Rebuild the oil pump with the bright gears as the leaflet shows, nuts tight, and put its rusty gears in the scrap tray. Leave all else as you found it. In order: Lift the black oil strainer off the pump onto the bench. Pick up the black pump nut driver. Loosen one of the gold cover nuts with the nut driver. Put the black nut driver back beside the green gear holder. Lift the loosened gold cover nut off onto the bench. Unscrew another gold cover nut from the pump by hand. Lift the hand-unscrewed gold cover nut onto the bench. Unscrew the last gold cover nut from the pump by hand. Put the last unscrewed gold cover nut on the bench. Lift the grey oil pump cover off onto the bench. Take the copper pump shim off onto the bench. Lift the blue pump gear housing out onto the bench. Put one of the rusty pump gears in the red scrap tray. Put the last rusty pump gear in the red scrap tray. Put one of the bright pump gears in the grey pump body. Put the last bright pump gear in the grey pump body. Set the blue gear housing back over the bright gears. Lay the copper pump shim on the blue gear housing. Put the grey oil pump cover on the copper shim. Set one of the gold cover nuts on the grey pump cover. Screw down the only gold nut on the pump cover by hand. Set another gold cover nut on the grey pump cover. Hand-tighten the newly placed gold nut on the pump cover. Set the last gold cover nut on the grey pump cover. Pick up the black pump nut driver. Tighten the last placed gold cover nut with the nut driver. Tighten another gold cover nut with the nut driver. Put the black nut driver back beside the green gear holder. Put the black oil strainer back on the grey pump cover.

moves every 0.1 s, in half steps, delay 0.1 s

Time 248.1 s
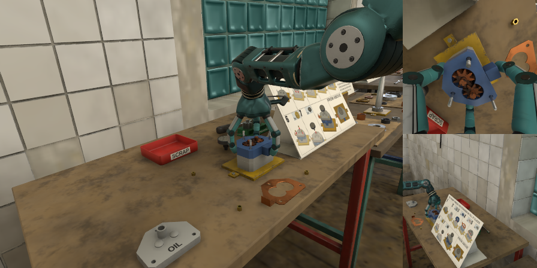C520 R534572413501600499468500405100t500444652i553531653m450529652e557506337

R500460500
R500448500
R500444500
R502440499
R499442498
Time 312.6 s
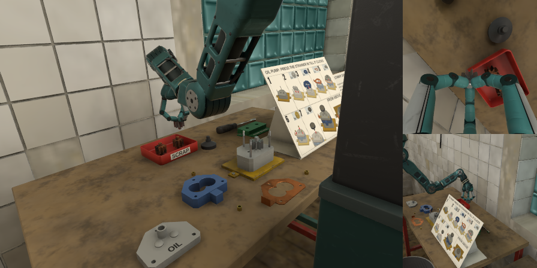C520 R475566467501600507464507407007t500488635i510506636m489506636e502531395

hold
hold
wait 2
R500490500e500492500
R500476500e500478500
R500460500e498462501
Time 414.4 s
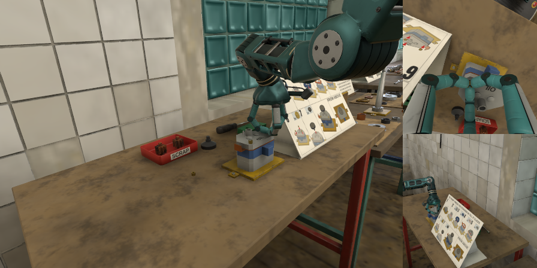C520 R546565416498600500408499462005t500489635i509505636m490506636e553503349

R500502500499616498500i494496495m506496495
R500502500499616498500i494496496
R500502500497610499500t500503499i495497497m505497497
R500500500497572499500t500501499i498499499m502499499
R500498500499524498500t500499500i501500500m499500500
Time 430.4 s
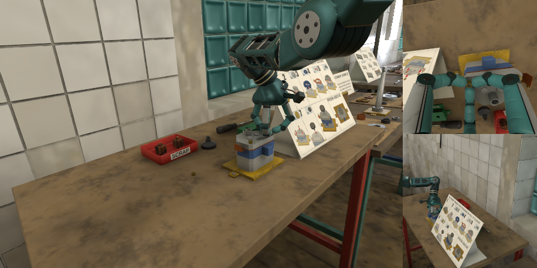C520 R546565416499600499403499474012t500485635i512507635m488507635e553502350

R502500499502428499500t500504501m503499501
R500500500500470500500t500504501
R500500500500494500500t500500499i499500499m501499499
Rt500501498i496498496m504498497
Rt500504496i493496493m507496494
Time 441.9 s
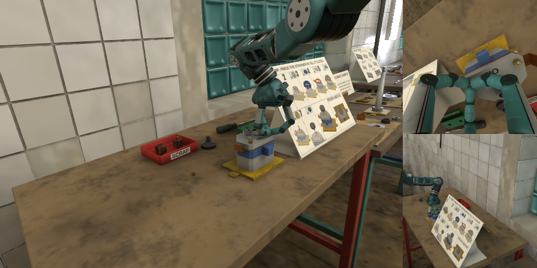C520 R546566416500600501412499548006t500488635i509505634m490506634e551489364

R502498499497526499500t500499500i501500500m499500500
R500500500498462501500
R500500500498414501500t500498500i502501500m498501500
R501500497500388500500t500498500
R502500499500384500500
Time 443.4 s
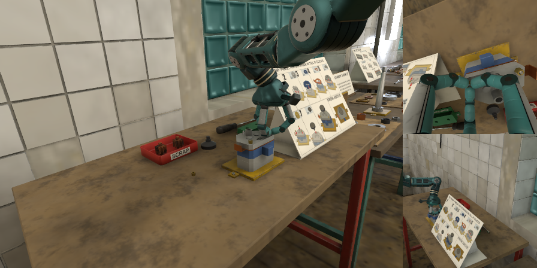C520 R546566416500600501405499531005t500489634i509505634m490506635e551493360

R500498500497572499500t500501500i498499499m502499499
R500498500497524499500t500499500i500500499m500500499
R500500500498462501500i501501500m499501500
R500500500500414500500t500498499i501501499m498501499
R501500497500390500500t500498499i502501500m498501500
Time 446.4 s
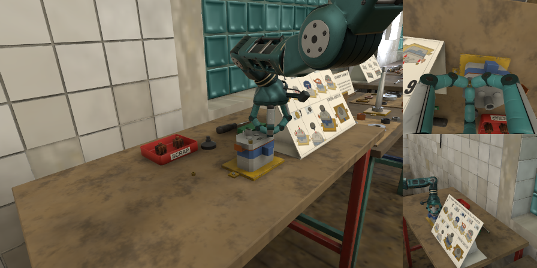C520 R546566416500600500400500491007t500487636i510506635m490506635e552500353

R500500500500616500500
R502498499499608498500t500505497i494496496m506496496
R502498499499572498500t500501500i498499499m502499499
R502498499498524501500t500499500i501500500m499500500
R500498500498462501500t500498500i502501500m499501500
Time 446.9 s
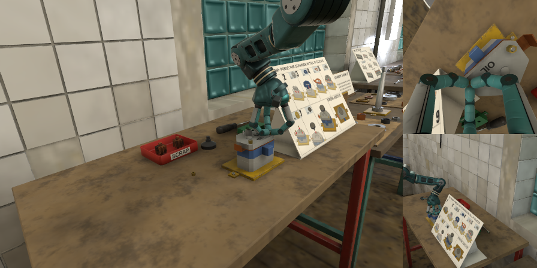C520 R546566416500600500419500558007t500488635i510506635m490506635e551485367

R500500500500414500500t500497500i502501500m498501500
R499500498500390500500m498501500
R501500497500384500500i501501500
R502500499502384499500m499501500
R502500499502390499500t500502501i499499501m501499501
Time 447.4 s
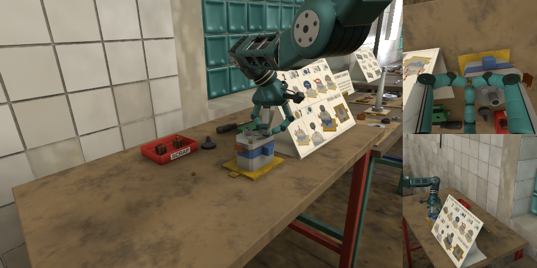C520 R546566416500600500404500474012t500485635i512507635m488507635e553502350

R502500499502428499500t500500501i500500501m500500501
R500500500500470500500t500503499i497498498m503498498
R500502500501494502500t500504501i498499501m502499501
Rt500502499i497498499m503498499
Rt500504497i494497496m506497496
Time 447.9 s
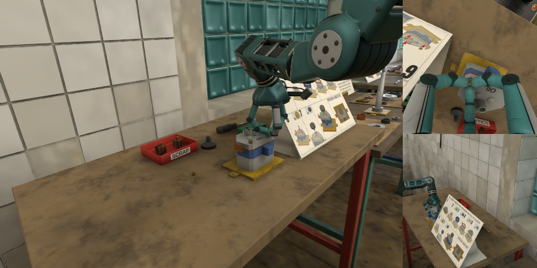C520 R546566416500600500417500444008t500488636i511506636m489506636e555507344

R500500500t500504496i493496494m507496494
R500500500500508500500
R500498500500546500500t500505497i492496495m508495495
R500498500500586500500
R500498500500610500500
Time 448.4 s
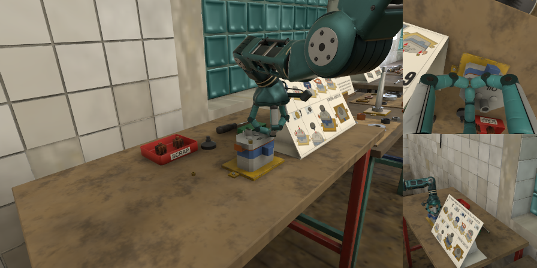C520 R546566416499600501404500471005t500489635i509505635m490506635e553503349

R500500500500616500500t500506497i491495494m509495494
R500500500497616499500
R500498500497608499500t500504497i493496495m507496495
R502498499499572498500t500501499i498499499m502499499
R502498499500524500500t500500499i500500499m500500499
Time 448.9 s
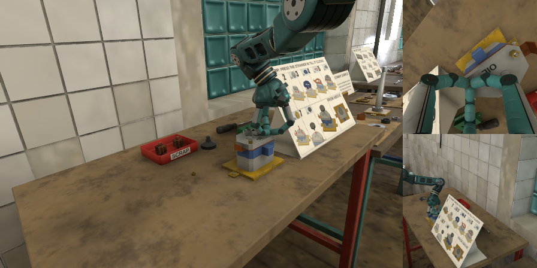C520 R546566416500600500418500557006t500488635i509505635m490506635e550485367

R500500500500462500500t500499500i501500500m499501500
R500500500500414500500t500498500i501501500m499501500
R499500498500388500500t500498500i502501500m498501500
R500500500500384500500t500498499m498501499
R500500500500384500500t500498499i502501499
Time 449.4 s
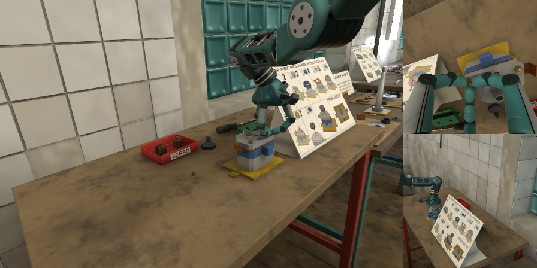C520 R546566416499600500400499494011t500485635i512507636m488507635e552499354

R502500499502392499500t500499501i498499501m501499501
R502500499502428499500t500501500i498499499m501499500
R501500497500476500500t500505499i494497497m505497498
R500500500500538500500t500504501i498499501m502499501
R500502500500588500500t500501500i498499500m502499500
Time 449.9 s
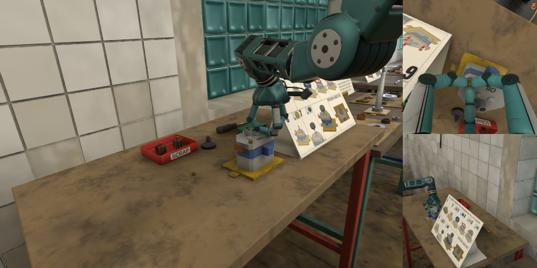C520 R546566416500600500411500454007t500488635i509505635m489506635e554505346

R498502501500612500500t500501499i496498498m505497497
R498502501500616500500t500504496i492495493m508495493
R501500502500616500500t500505496
R503498501499608498500t500504498i494497496m505497496
R502498499499572498500t500501500i498499499m502499499
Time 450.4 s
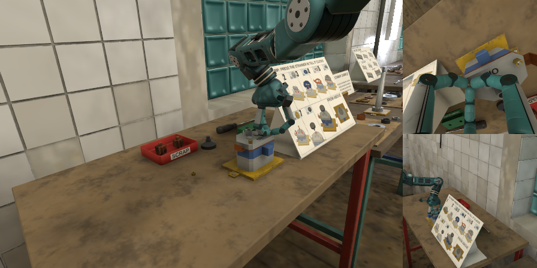C520 R546566416500600501412500548006t500488634i509505635m491505635e550488364

R502498499498524501500t500499501i501500501m499500501
R502500499498462501500t500498500i502501500m499501500
R500500500500414500500t500497500i502501500m498501500
R499500498500390500500m498501500
R499500498500384500500i501501500
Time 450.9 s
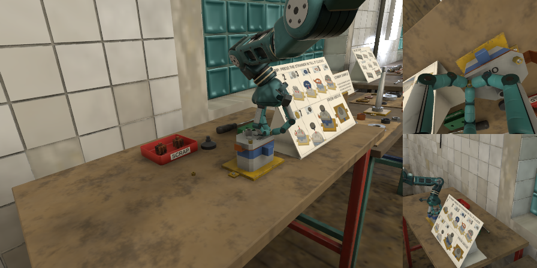C520 R546566416499600500401500514011t500485635i511507635m489507635e551495358

R502500499500384500500
R502500499502390499500t500502501i499499501m501499501
R502500499502428499500t500504501i497499501m503498501
R502500499502476499500t500504501
R500500500501540502500t500501500i499499499m501499499
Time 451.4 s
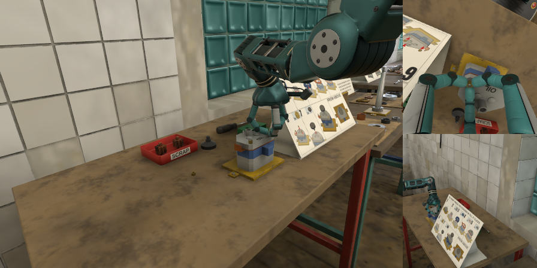C520 R546566416500600500416500445008t500487636i511506637m489506637e555506345

R498502501501588502500t500502498i496497496m504497496
R498502501500612500500t500504495i492496493m508495493
R500500500499616498500t500506495m508495493
R501498502498614501500t500506496i492495494m508495494
R502498499498608501500t500505498i494496496m506496496
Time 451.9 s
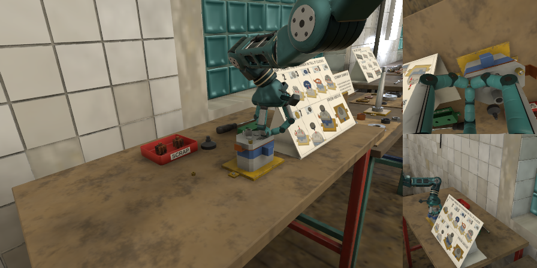C520 R546566416500600501405499531006t500488635i509505635m491505635e551493361

R502496499499572498500t500501499i498499499m502499499
R502496499499524498500t500499500i501500500m499500500
R500498500500462500500t500498500
R500500500501414502500t500498500i501501500m498501500
R501500497500388500500t500498500i501501500m498501500
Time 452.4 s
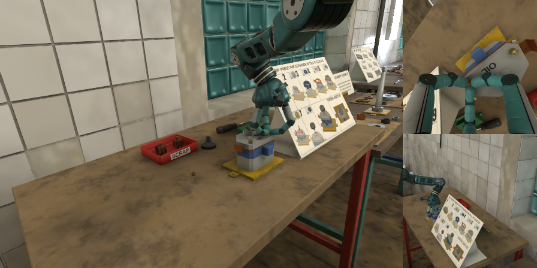C520 R546566416499600500406499534009t500486635i511506635m489506635e551492362

R501500497500384500500
R500500500500384500500i501501499
R500502500502392499500t500502501i499499501m501499501
R502500499502428499500t500501500i499499500m501500500
R502500499502476499500t500503498i495497497m504497497
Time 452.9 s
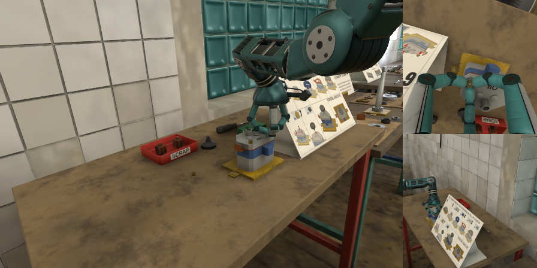C520 R546566416500600500416500447010t500486636i511506636m489507636e555506345

R500500500500538500500t500506496i491495494m509495494
R498502501500586500500t500507496i491495493m509495493
R498500501500612500500i492496495m508495495
R501500502500616500500t500505498
R501500502500616500500
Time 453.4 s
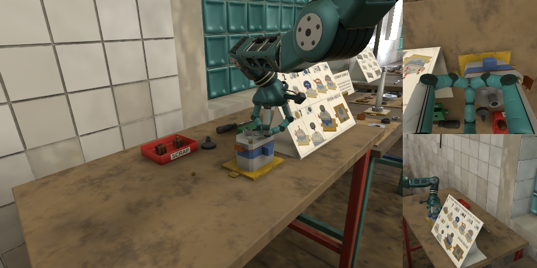C520 R546566416500600501401499511005t500488634i509505634m490506635e551497357

R501500502498610501500t500503498i494497496m506497496
R502500499497574499500t500501499i498499499m502499499
R502500499497524499500t500500499i500500499m500500499
R500500500498462501500t500499500i501500500m499501500
R500500500500414500500t500498500i501501500m498501500
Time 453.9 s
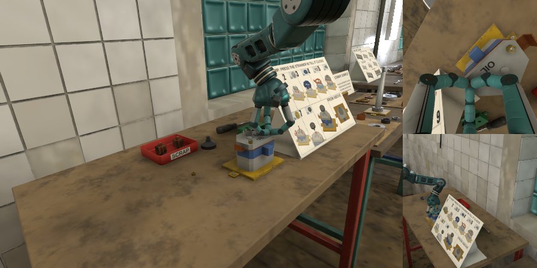C520 R546566416500600500413500550008t500488634i510506635m490506635e551488365

R499500498500390500500t500498500i501501500m498501500
R499500498500384500500
R500500500500384500500t500499500
R503502501502392499500t500498502i499499502m501500502
R502500499502428499500t500500501i500500501m500500501
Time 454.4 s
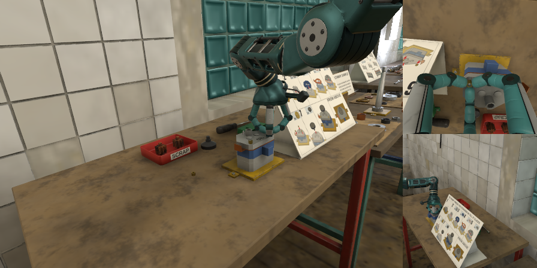C520 R546566416500600500410500456012t500485635i512507635m488507635e554504347

R502500499502476499500t500503499i496498497m504498498
R500500500501538502500t500508496i492495493m508495494
R498502501500586500500i491495493m509495493
R498502501500610500500t500505497
R499500503500616500500t500505498
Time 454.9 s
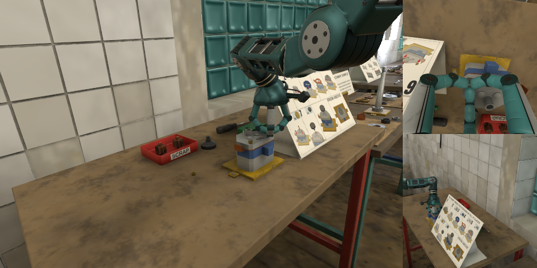C520 R546566416500600501400500490006t500488634i509505634m490506634e552500353

R501500502498618501500m508496495
R501500502497610499500t500504498i494497496m506497496
R500500500499572498500t500501499i498499499m502499499
R502500499499524498500t500500499i499500500m500500499
R500500500498462501500t500499500i501500500m499500500
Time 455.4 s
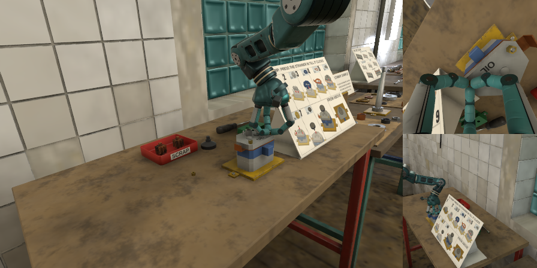C520 R546566416501600501418500558007t500488634i510506634m490506635e550485367

R500500500498416501500t500498500i501501500m498501500
R500500500500390500500i501501499
R500502500500384500500
R501502497500384500500
R502500499500392500500t500498502i503501503m500500502
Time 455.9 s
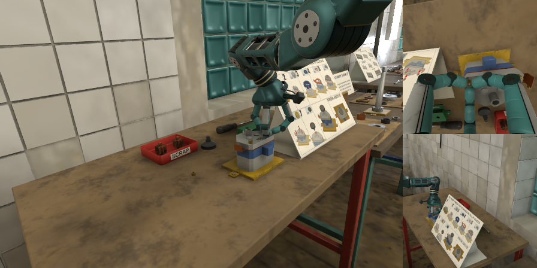C520 R546566416499600499404499474011t500486634i511507634m488507635e553502351

R502500499502428499500m502499502
R502500499503470501500i502501502m500500501
Rt500503499i497498498m503498498
R500502500500500500500t500507497i492495495m506496495
Rt500509495i490494493m509495493
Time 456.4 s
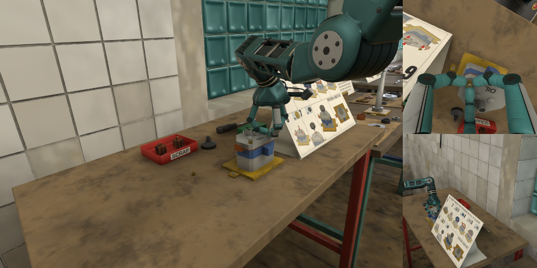C520 R546566416500600500417500444008t500487635i511506634m490506635e555506344

Rt500506496
R500498500500508500500t500503499i495497498m505497497
R500498500500544500500
R500500500500586500500
R498500501500610500500t500503498m506497496
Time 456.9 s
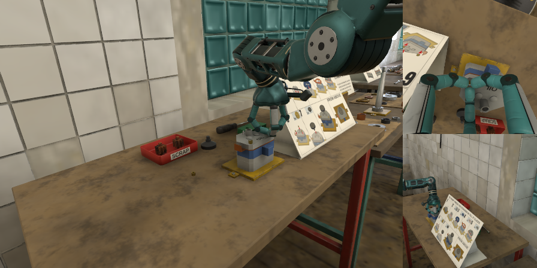C520 R546566416500600500404500471006t500488635i509505635m490506635e553503349

R500500500500616500500
R500500500500616500500t500504497i495497496
R502500499499608498500t500504498i495498497m505497497
R502498499497572499500t500502499i498499499m502499499
R502498499498524501500t500499500i501500500m499500500
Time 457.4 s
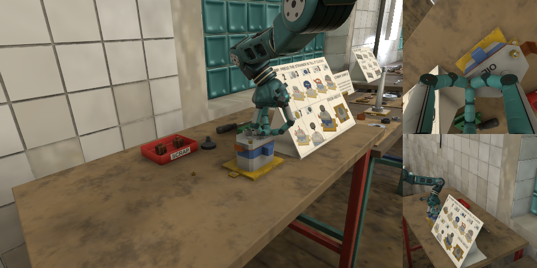C520 R546566416500600500418500557007t500488636i510506635m490506636e550485367

R500500500500462500500i501501500m499501500
R500500500500414500500t500498500i502501500m498501500
R499500498500388500500t500498500i502501500m498501500
R502500499500384500500
R502502499502384499500
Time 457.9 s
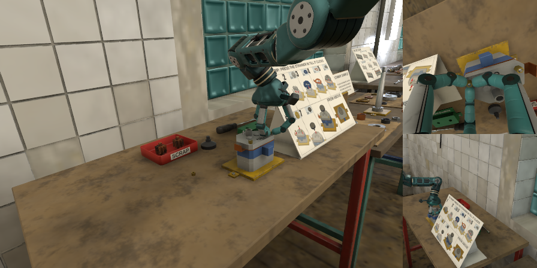C520 R546566416499600500400499494013t500485636i512507636m488507636e552499354

R502502499502392499500t500503501i498499501m502499501
R502500499502428499500t500501500i499500500m501499500
R500500500500476500500t500504498i496497497m504497497
R500502500500538500500t500506496i492495494m508495494
R498502501500586500500t500507496i491495494m509495493
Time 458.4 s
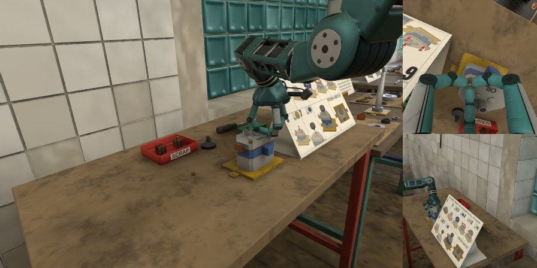C520 R546566416500600500411500454007t500488635i510506634m489506635e554505347

R498500501500612500500t500505497i494496496m508496495
R498498501500616500500i493496496m508495495
R500498500500616500500t500505497i493496495
R502498499500610500500t500504497i494497496m506497496
R502498499497574499500t500502499i498499499m502499499
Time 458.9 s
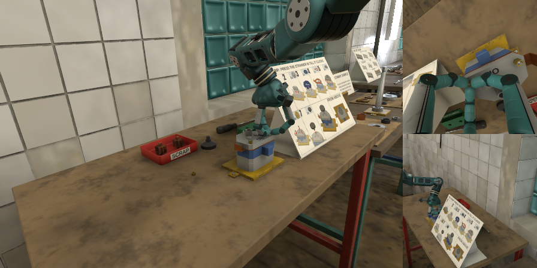C520 R546566416500600501412499548007t500488635i510506635m490506635e551489364

R502500499497524499500t500500499i500500499m500500499
R500500500500462500500t500499500i501500500m499500500
R499500498501414502500t500499499i501501499m498501499
R501500497500388500500t500498500i501501500m498501500
R501500497500382500500
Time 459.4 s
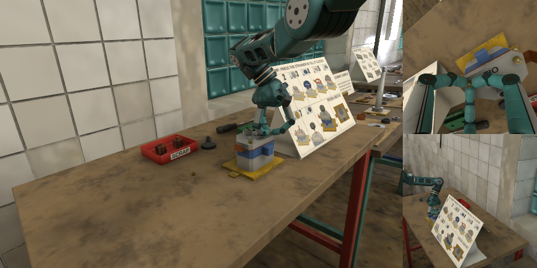C520 R546566416499600500401499515011t500486635i512507635m489507635e551495358

R500500500502382499500t500499500m499501500
R501500502502392499500t500502501i499500502m501500502
R502500499502428499500t500500501i500500501m500500501
R502500499502478499500t500503499i497498498m503498498
R500500500500540500500t500506497i492496495m507496495
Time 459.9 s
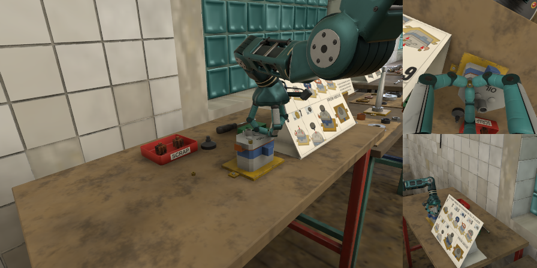C520 R546566416500600500416500446011t500486636i512507636m488507636e555506345

R498502501500586500500m507496495
R498500501500610500500t500503499i496497498m506497497
R500500500500616500500t500503498i495497497m506497497
R500498500500618500500t500504497i494497496m506497496
R502498499499610498500t500504498i495497497m505497497
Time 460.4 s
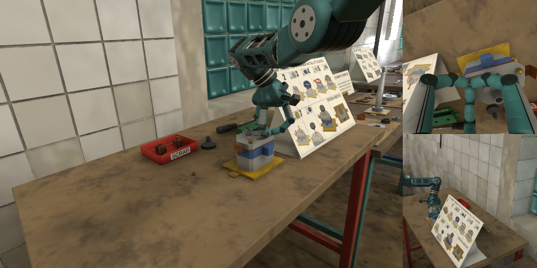C520 R546566416499600501405499531007t500487635i510506635m490506635e551493360

R502498499497572499500t500502499i498499499m502499499
R502498499497524499500t500500499i501500500m500500499
R502500499500462500500t500499500m499501500
R500500500501414502500t500498500i501501500m498501500
R501500497500390500500t500498500i501501500m498501500
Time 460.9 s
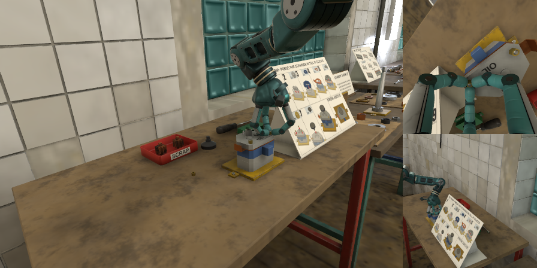C520 R546566416499600500406499534010t500486636i511507635m489506635e551492362

R499500498500384500500i501501499
R500500500500382500500
R503500501502390499500t500503501i499499501m501499502
R502500499502428499500t500501500i500500501m500500501
R501500497502478499500t500503499i497498499m503498499
